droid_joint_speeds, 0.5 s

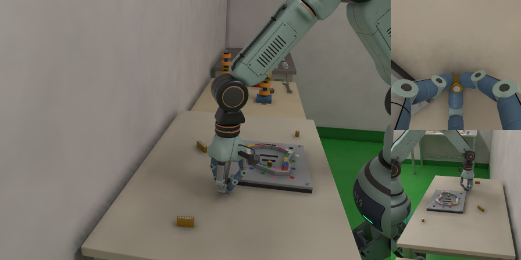R joints -5 25 105 -1 41 1, 459 42 23, 0 0 -100, 100 8 0, 8, tips 0 -11 146, 11 6 146, -11 6 146. Torso joints 231. Base. Camera 574 731 484, -5 -91 -40, -100 5 0

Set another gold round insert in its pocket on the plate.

[0.09, -0.22, 0.10, 0.02, 0.11, -0.02, 1.00, 0.000, 0.000, 0.000, 0.000, 0.000, 0.000, 0.000, 0.000, 0.000, 0.000, 0.000, 0.000, 0.000]
